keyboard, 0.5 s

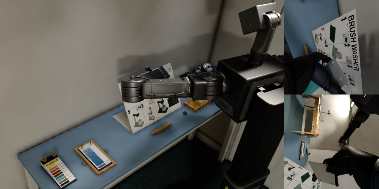R 260 875 1343, -89 45 2, -22 -40 -89, 0, tips 12 34 105, 20 43 106, 5 45 105, -8 36 47, -18 35 43. L 145 877 1366, 18 26 95, 28 -94 20, 81, tips 13 10 103, 20 -89 104, 6 -90 105, -8 -34 56, -18 -33 50. Base. Camera 1157, 5 58 81, 100 -8 0

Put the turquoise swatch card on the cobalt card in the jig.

L> x19 thumb -1 -12 1 index 0 8 1 middle 0 8 0
